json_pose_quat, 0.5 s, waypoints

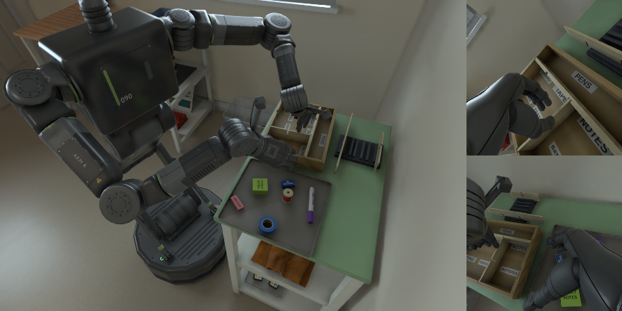R 422 205 966, -44 56 -70, 89 37 -26, 96, tips 15 -12 123, 21 106 124, 4 106 125, -13 107 122, -28 104 102. L 388 416 882, -7 0 -100, 16 -99 -1, 16, tips 15 -32 124, 23 -63 125, 6 -62 125, -10 -40 63, -22 -39 56. Base. Camera 739 -277 1565, -48 46 -74, 73 68 -5
{"right": {"position": [0.422, 0.205, 0.966], "rotation": [0.371, -0.550, -0.741, -0.101], "gripper": 0.096, "thumb": [0.015, -0.012, 0.123], "index": [0.021, 0.106, 0.124], "middle": [0.004, 0.106, 0.125], "ring": [-0.013, 0.107, 0.122], "little": [-0.028, 0.104, 0.102]}, "left": {"position": [0.388, 0.416, 0.882], "rotation": [0.004, -0.996, -0.083, 0.035], "gripper": 0.016, "thumb": [0.015, -0.032, 0.124], "index": [0.023, -0.063, 0.125], "middle": [0.006, -0.062, 0.125], "ring": [-0.010, -0.040, 0.063], "little": [-0.022, -0.039, 0.056]}, "base": [0.000, 0.000, 0.000]}

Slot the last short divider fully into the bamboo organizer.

{"right": {"position": [0.422, 0.206, 0.966]}, "left": {"position": [0.501, 0.467, 0.899], "rotation": [0.070, -0.970, 0.234, 0.001], "gripper": 0.015, "thumb": [0.015, -0.031, 0.124], "index": [0.023, -0.062, 0.125], "ring": [-0.010, -0.041, 0.066], "little": [-0.022, -0.040, 0.059]}}
